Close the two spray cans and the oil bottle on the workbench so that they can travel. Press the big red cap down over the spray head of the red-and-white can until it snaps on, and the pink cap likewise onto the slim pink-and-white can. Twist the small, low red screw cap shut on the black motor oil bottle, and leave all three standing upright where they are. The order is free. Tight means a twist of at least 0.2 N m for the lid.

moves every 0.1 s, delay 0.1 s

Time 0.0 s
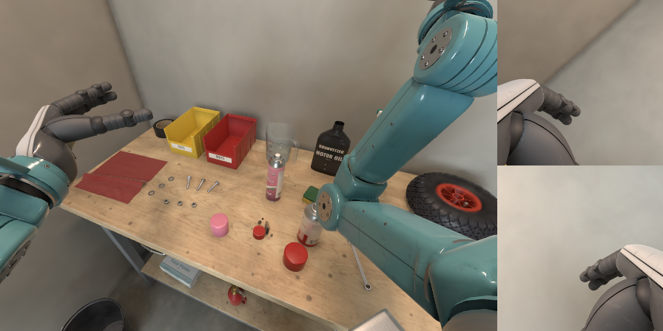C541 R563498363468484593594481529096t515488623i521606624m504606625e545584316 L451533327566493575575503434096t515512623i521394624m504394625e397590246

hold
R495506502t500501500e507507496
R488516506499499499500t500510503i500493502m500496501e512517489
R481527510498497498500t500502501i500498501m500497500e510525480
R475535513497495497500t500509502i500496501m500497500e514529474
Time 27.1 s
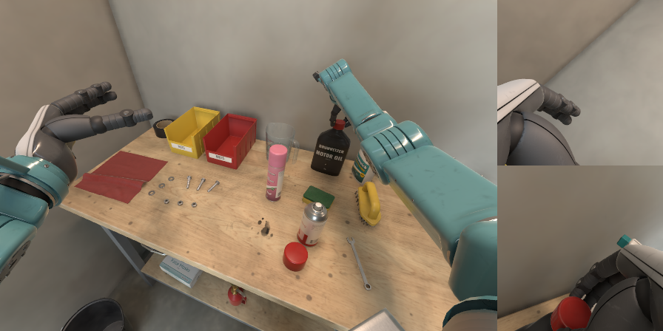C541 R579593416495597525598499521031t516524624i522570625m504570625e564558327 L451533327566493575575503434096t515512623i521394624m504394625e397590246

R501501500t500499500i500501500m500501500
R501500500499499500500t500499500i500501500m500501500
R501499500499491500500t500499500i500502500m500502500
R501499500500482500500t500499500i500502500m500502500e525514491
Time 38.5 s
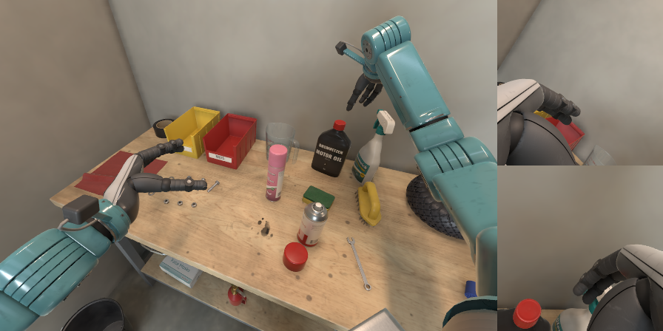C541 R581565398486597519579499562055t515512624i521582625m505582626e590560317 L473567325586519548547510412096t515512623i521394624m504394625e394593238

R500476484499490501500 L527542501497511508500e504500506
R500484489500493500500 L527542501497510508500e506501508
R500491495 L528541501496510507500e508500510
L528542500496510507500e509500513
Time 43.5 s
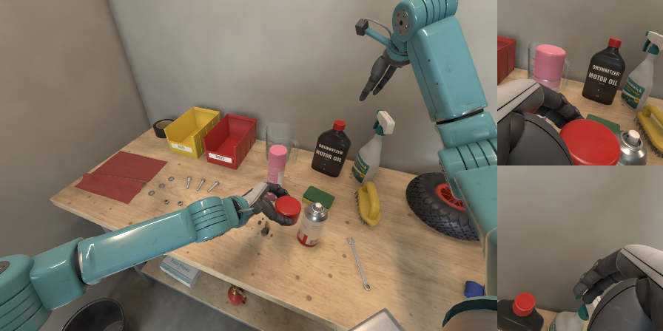C541 R580556392483597517570500572055t515512624i521582625m505582626e593558315 L522605335581559498498500400058t515489624i521417625m504415625e420573274

L513487510
L507494505
L502498502500499500500
hold
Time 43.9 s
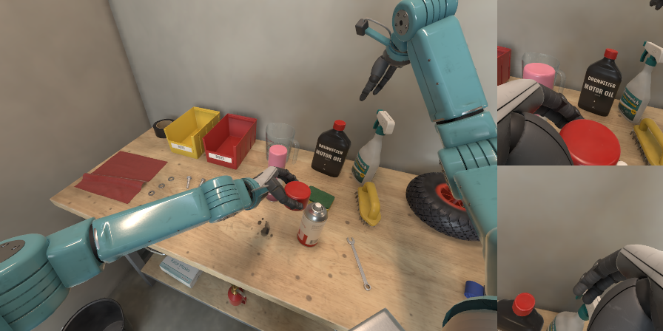C541 R580556392483597517570500572055t515512624i521582625m505582626e593558315 L527598339581559499499500400058t515489624i521417625m504415625e426569277

hold
L508501499t501487499i499509500m500505500
L515501499t502477497i499515499m500508500
L521500499t502471495i499519498m500510499
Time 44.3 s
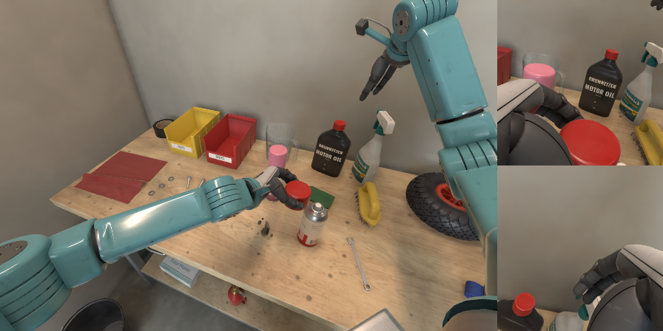C541 R580556392483597517570500572055t515512624i521582625m505582626e593558315 L528599339581559500500500400058t515489624i521417625m504415625e427570277

L524500500
L525502499t502470494i500520497m501512498
L523505499e522502501
L516511499i500520497e516504499
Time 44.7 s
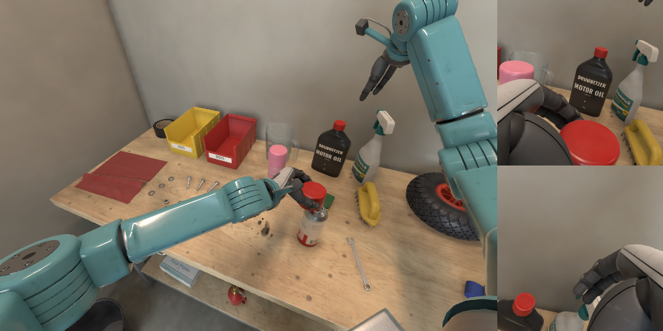C541 R580556392483597517570500572055t515512624i521582625m505582626e593558315 L538599339581559500500500400054t516487624i520418625m504417625e436571278

L508516500e510507497
L503517500
L500514500
L500511500
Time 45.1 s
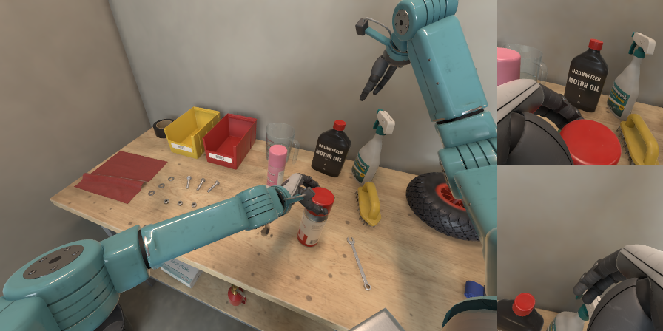C541 R580556392483597517570500572055t515512624i521582625m505582626e593558315 L543605339581559500500500400055t516488624i521418625m505417625e441573277

L500510500
L500509500
L500508500
L500508500
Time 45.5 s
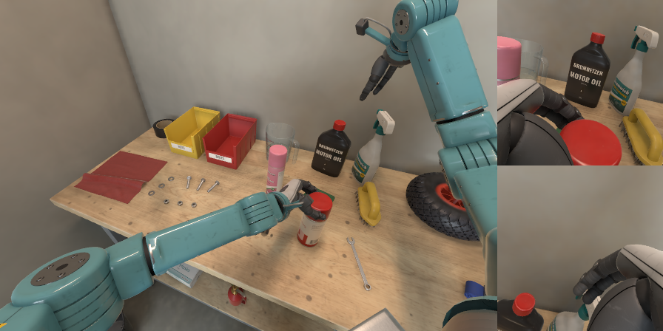C541 R580556392483597517570500572055t515512624i521582625m505582626e593558315 L543609339581559500500500400057t515490624i521418625m504416625e442575276

L500511500
L500513500
L500513499
R501501501 L500513500
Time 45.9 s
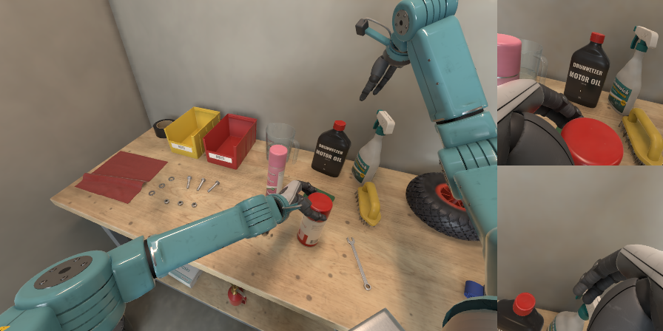C541 R580556392483597517570500572055t515512624i521582625m505582626e593558316 L543610339581558500499501400059t518490624i522417625m505416625e443577275

hold
hold
L501506500t499475496i498516498m499509499
L501500500t499491500i499505500m500503500
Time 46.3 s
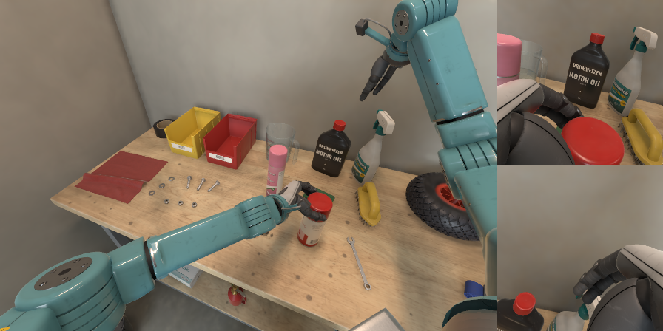C541 R580556392483597517570499572055t515512624i521582625m505582626e593558316 L543610339582558500499502400059t519490624i523417625m506416625e443577275

L501499500t500501500i500499500m500499500
Lt501501500i500499500
Lt501501500i500498500m500498500
Lt501501500i500498500m500498500
Lt500506500i500495500m500494500
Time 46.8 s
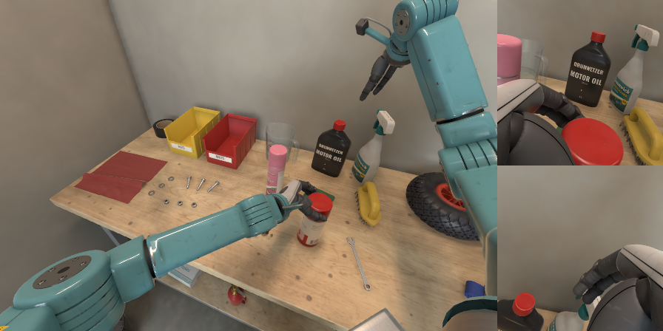C541 R580556392483597517570500572055t515512624i521582625m505582626e593558315 L543610339581559500500500400064t519493624i523414625m505414625e442576275

Lt498508500i499492500m499491500
Lt497505500i499494500m499494500
Li499498500m499499500
L499499500t498501500i499498500m499500500
